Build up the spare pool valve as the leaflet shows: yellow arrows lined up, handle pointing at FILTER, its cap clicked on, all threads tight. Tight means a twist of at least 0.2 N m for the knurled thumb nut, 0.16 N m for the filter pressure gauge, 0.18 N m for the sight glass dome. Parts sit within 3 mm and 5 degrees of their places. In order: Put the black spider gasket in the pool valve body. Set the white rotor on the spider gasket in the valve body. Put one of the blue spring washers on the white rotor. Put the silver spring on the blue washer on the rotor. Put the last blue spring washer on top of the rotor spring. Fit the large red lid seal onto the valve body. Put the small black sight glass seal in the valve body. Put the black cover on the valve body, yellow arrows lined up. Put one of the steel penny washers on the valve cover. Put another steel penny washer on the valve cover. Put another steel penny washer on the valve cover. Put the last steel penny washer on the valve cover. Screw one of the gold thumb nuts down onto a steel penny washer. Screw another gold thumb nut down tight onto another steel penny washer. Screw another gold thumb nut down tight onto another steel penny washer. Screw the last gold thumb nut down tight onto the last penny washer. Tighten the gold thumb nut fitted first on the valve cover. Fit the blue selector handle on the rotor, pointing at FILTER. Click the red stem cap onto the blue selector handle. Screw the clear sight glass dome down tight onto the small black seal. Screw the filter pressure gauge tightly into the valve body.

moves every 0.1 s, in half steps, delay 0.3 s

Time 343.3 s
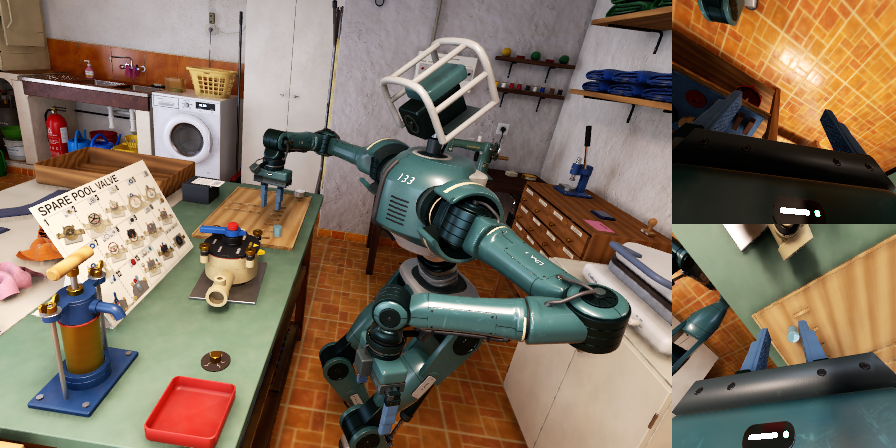C522 R463622559499600500406499533040e501577620 L537650392500600501527501404110e609581377

R507554528
R503538510500500500500
R500522502
hold
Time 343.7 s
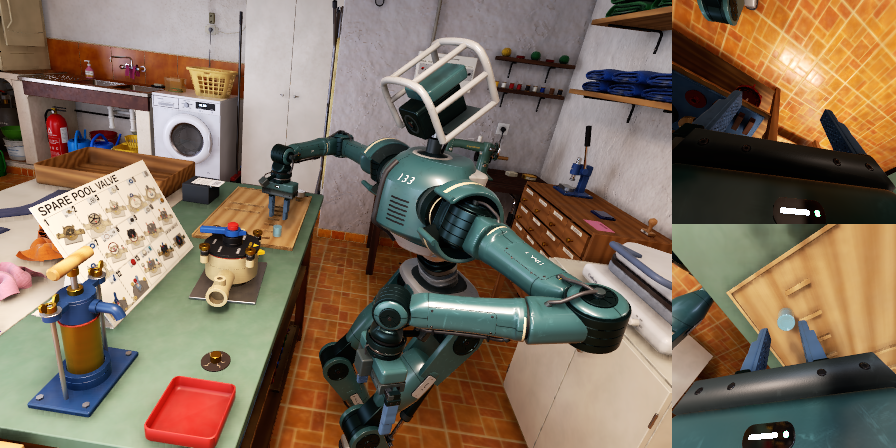C522 R467636573500600500406500533040e516579630 L537650392500600501527501404110e609581377

R500502498
hold
R500500500
hold
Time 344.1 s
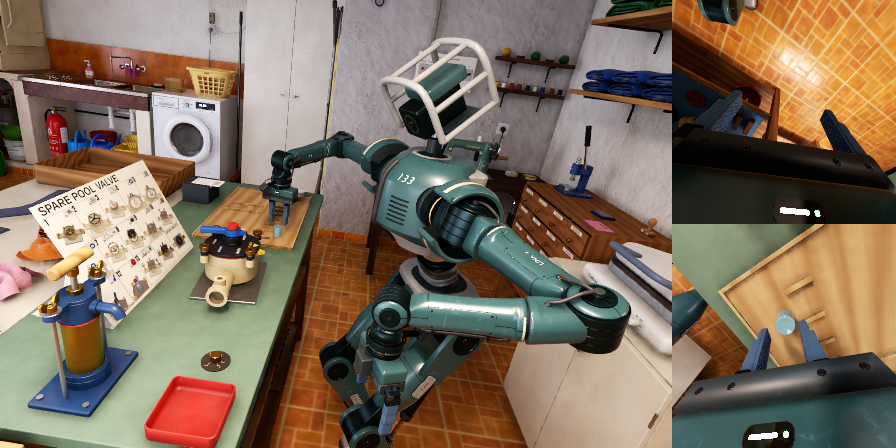C522 R467640574500600500406500533040e517579630 L537650392500600501527500404110e609581377

R500502500
R498506502
R498516502
R498526502498498500500
R498530502
R500532502
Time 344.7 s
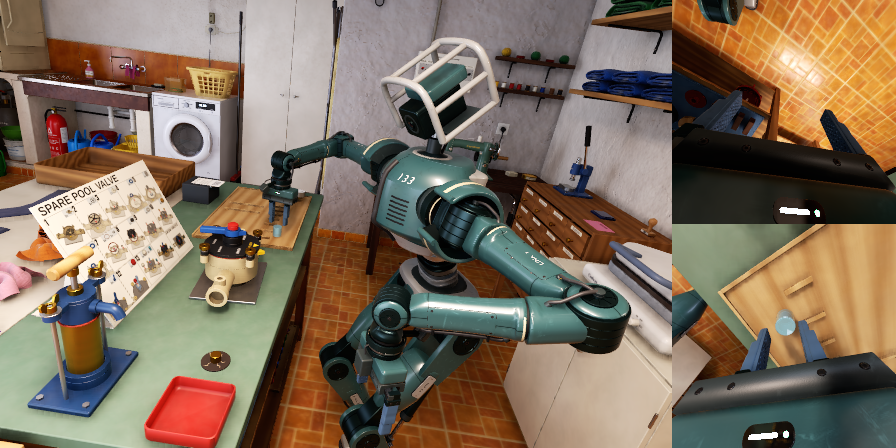C522 R467641574500600500406500533040e517579630 L537650392500600501527500404110e609581377

R500526500
R500518500
hold
R500504500
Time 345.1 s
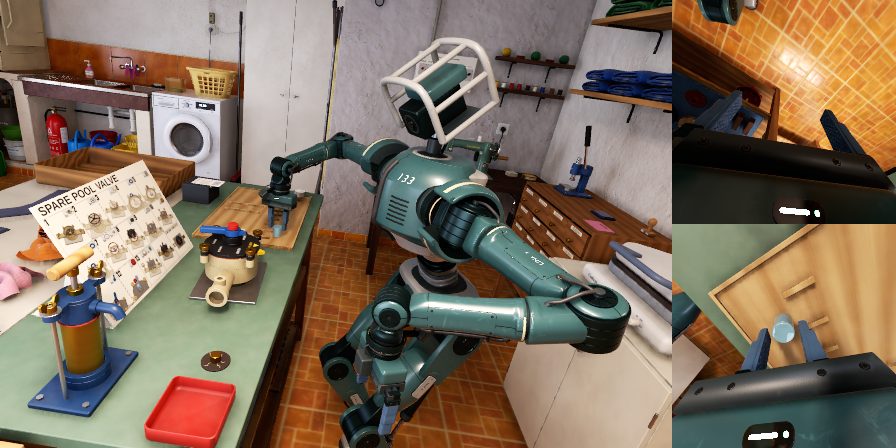C522 R467647574500600499405500532040e517580630 L537650392500600501527500404110e609581377

hold
R500500500500500500477
hold
hold
hold
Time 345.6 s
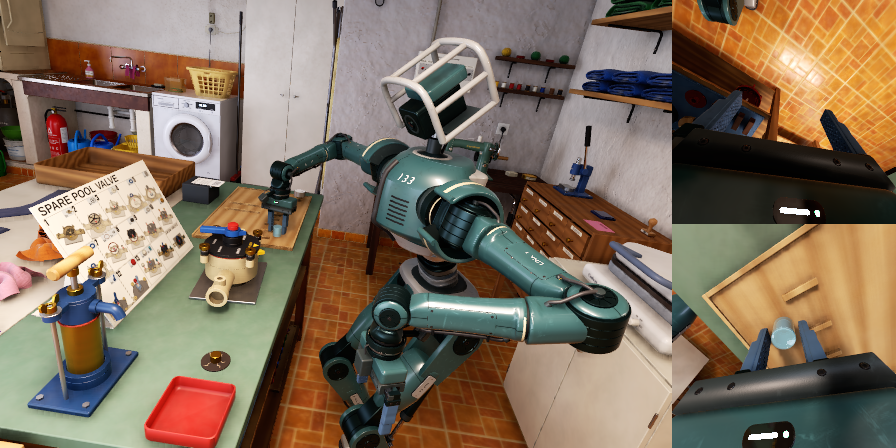C522 R467649574500600499405500532040e516581630 L537650392500600501527500404110e609581377

hold
hold
hold
hold
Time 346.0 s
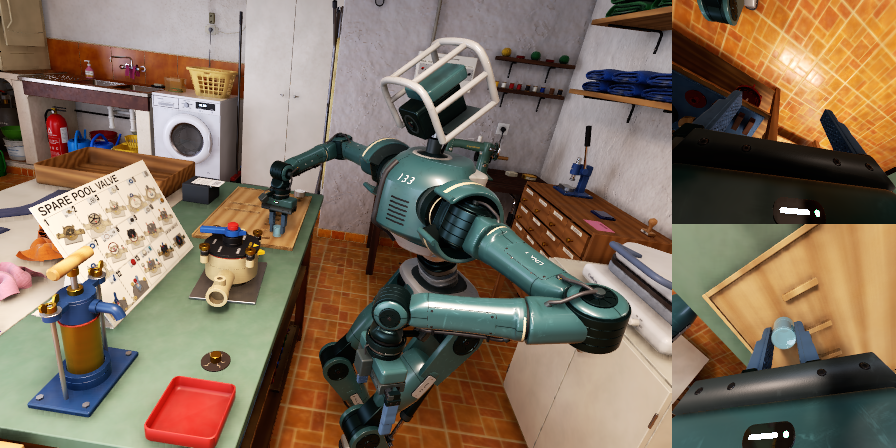C522 R467649574499600499405500532029e516581630 L537650392500600501527500404110e609581377

R500496500
R500490500
R500476500
R500458498
R498440494500492500500
R493428488502480500500
R487424477502462500500
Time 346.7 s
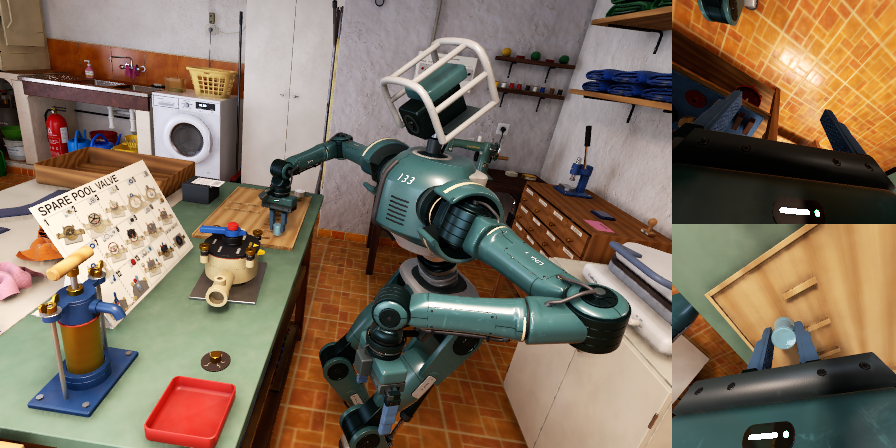C522 R467647574499600499405500532029e517580630 L537650392500600501527500404110e609581377

R482426465500446500500e461490482
R480438457500434500500e453490474
R478454455500426500500e450494471
R475472451500420500500e448498467
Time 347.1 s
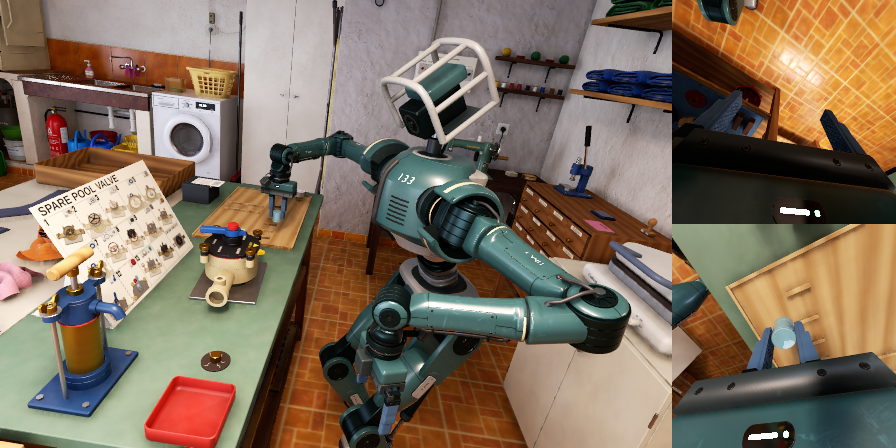C522 R466633572499600500402499518029e515579629 L537650392500600500527500404110e609581377

R475486451500420500500e452498466
R477498451500420500500e454498464
R475500451500420502500
R475500451500420502500
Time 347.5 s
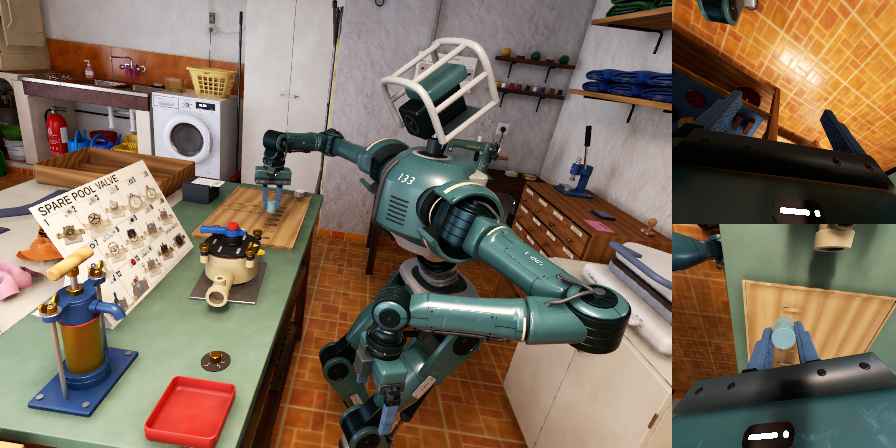C522 R461622562500600499406500466029e505577623 L537650392500600500527500404110e609581377

R477500451500422500500
R477500451500422500500
R475500451500420502500
R475500451500422502500
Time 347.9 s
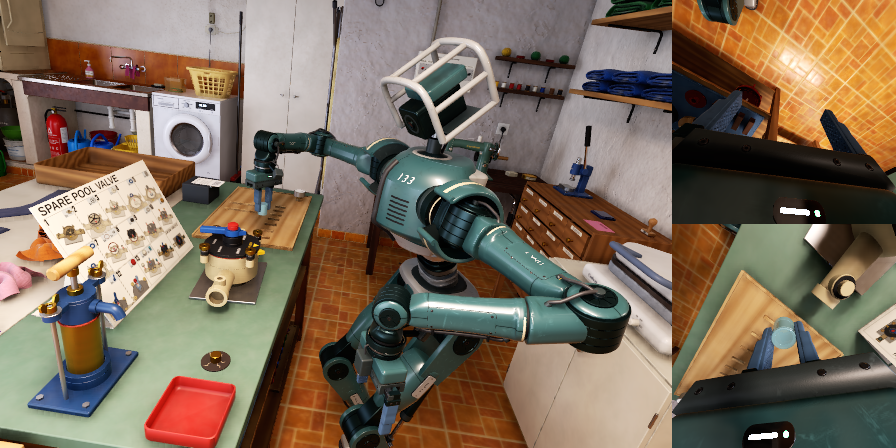C522 R456622552500600500440500420029e495577615 L537650392500600500527500404110e609581377

R475500451500422500500
R477500451500422500500e468492456
R478500453500422500500
R480500459500434502500
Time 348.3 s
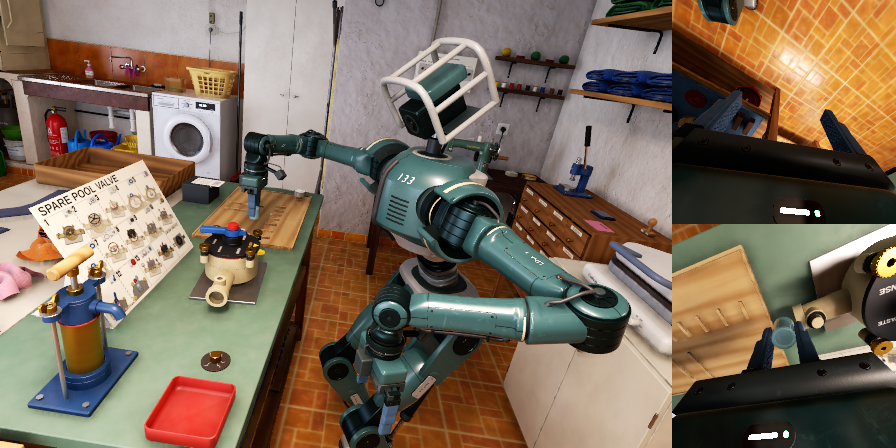C522 R451622542500600500493500400029e488578606 L537650392500600500527500404110e609581377

R484500469500448502500
R491500480498468500500
R495500490500484500500
R498500496500494500500
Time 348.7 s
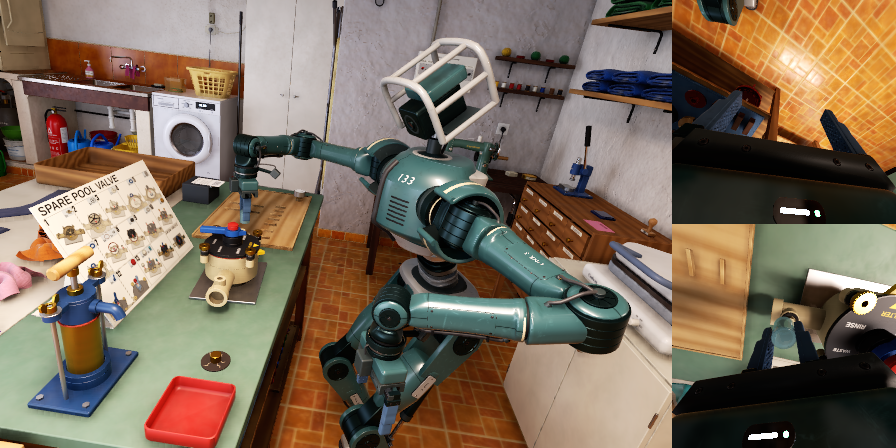C522 R446622532500600500546500411029e482577597 L537650392500600500527500404110e609581377

R500500500
hold
hold
R500502500
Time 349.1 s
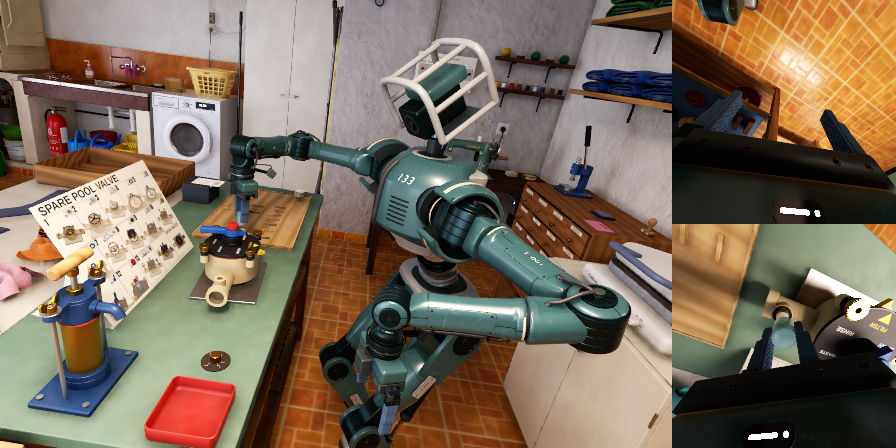C522 R445622529500600500559500419029e480577594 L537650392500600500527500404110e609581377

R500504502
R502510504
R504514506
R504516506
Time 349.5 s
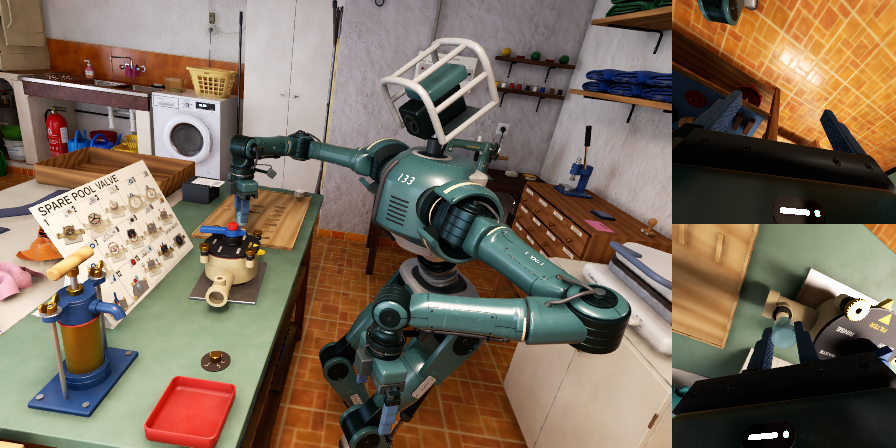C522 R445622529500600500559500419029e480577595 L537650392500600501527500404110e609581377

R502514504
R500514502
R500514500
R500512500
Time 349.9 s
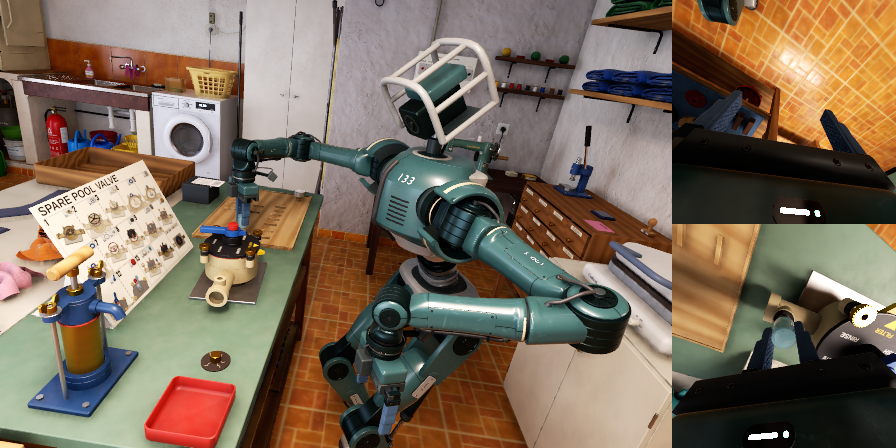C522 R445625530500600500559500419029e481578596 L537650392500600501527500404110e609581377

R500510500
hold
hold
R502500502
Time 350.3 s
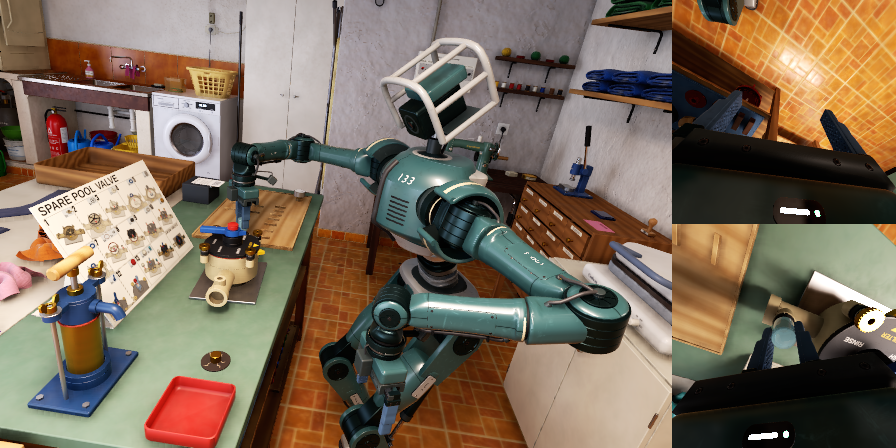C522 R445627530500600500559500419029e481580596 L537650392500600501527500404110e609581377

hold
R502500502500504498500
R502500502500536498500
R502500502500572500500
R502500502500602498500
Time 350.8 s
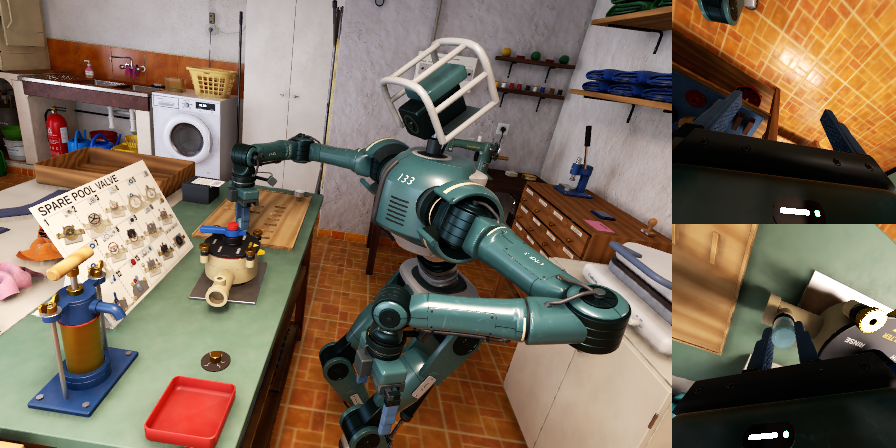C522 R445628530500600500559500419029e481580596 L537650392500600501527501404110e609581377

R502500502500616498500
R502500502500622500500
R502500502500624500500e500498500
R502500502500624498500
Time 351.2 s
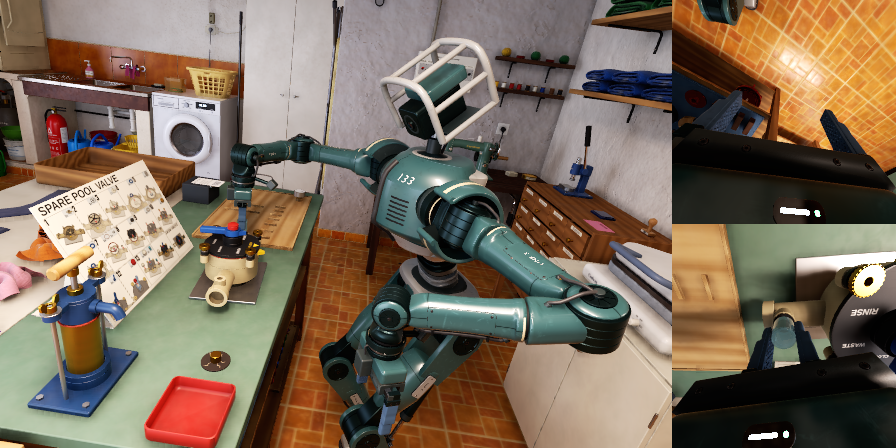C522 R445628530500600500508500400029e481580596 L537650392500600501527501404110e609581377

R502500502500624498500
R502500500500622500500
R502500500500622500500
R502500500500622498500e500498500
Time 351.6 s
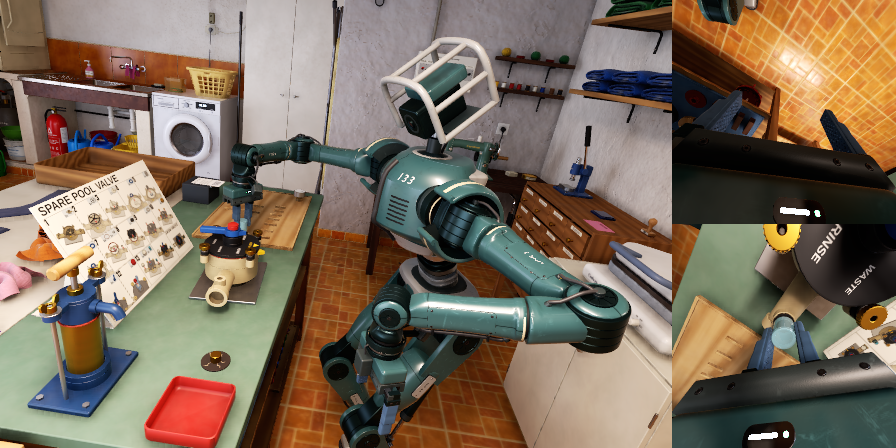C522 R445628531500600500428500431029e481580596 L537650392500600501527501404110e609581377

R502500500500624500500
R502500500500624500500
R500500500500624498500
R500500500500622500500
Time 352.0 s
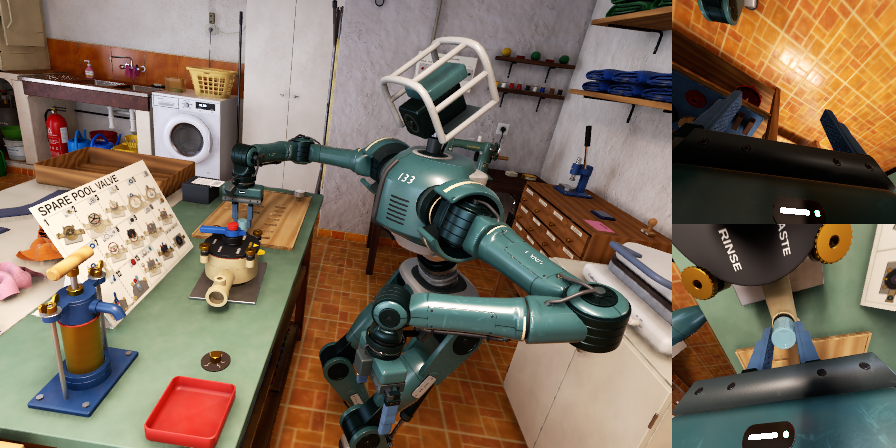C522 R445628531500600500401500512029e481581596 L537650392500600501527501404110e609581377

R500500500500622500500e500494502
R500500500500622498500
R500500500500622500500
R500500500500622500500
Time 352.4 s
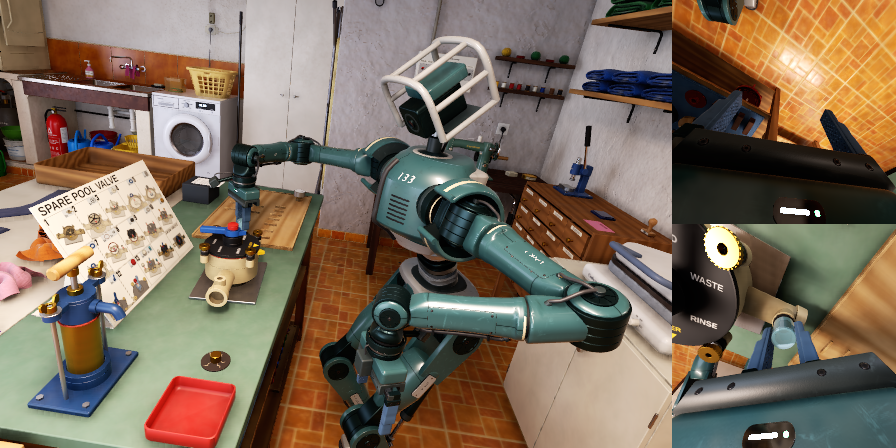C522 R445628530500600500447500585029e481581596 L537650392500600501527500404110e609580377

R500500502500622500500
R500500502500622500500
R500500502500622498500
R500500502500624500500
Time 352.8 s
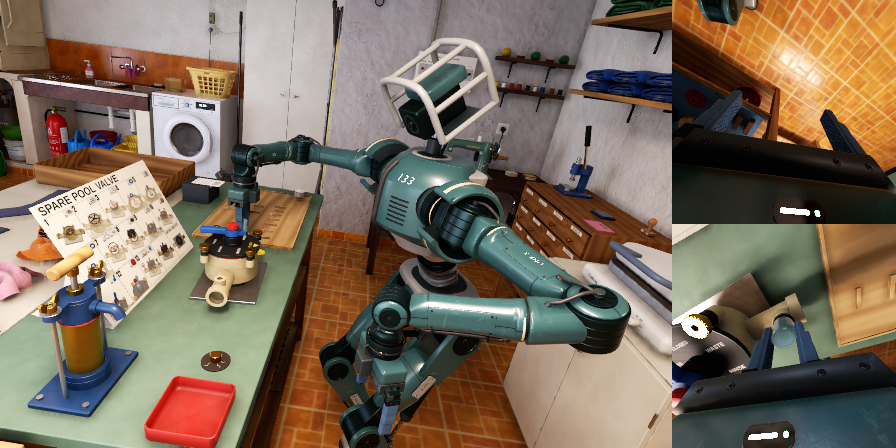C522 R445628530500600500532500595029e481581596 L537650392500600500527500404110e609581377

R500500502500620500500
R500500502500608498500e500498500
R500500502500590498500
R500500502500554500500
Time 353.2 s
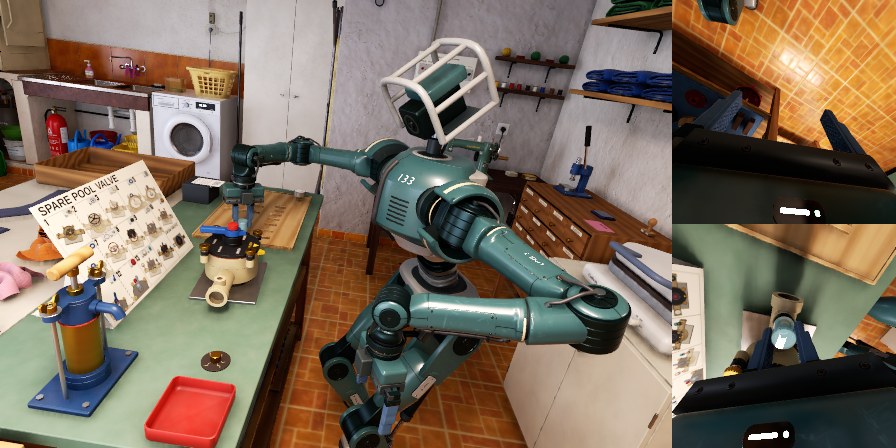C522 R445628530500600500593500536029e481582596 L537650392500600501527501404110e609581377

hold
hold
hold
R500500502500464500510
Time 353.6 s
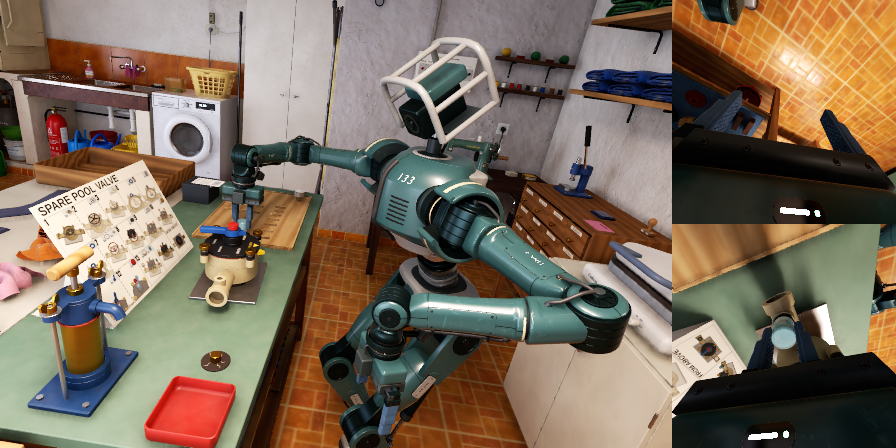C522 R445628530500600500599500484029e481582596 L537650392500600501527501404110e609581377

R500500502500426500509
R500500502500400500500
R500498500500390500500
R500498500500382500500
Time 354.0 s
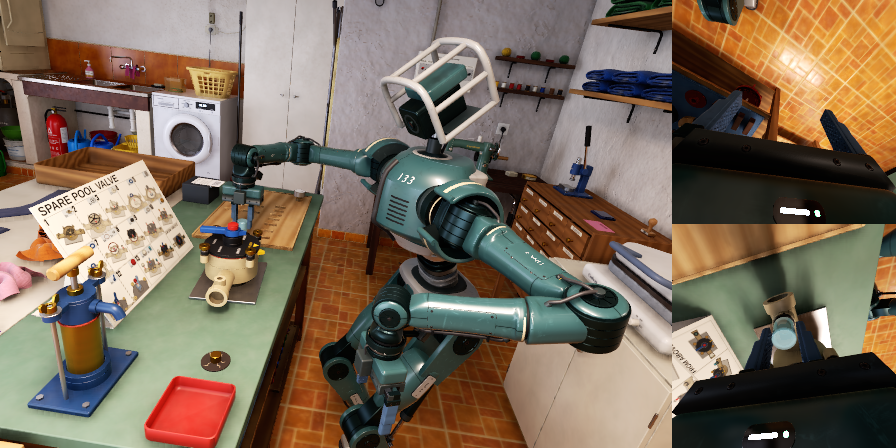C522 R445628531500600500600500500038e481582596 L537650392500600501527500404110e609581377

R500500498500382500500
R500500498500382500500e500490502
R500500500500382500500
R500498500500382500500
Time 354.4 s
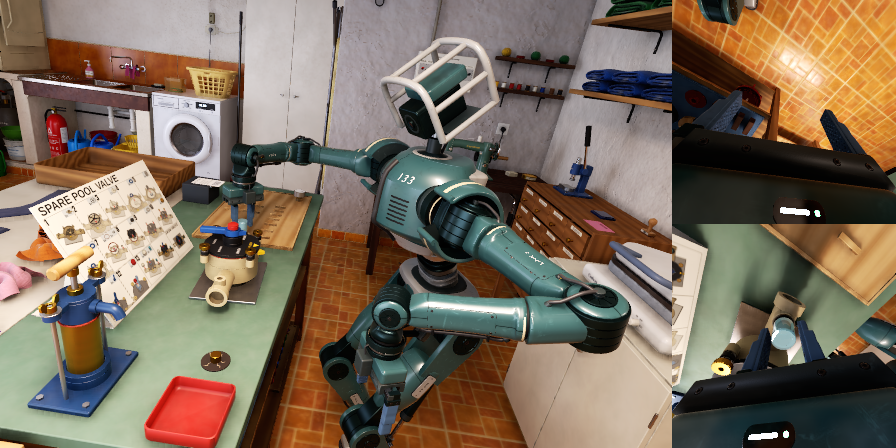C522 R445628531500600500569500572038e481582596 L537650392500600501527500404110e609581377

R500500500500382500500
R500500500498382500500
R500500500498382500500
R500500500500382500500
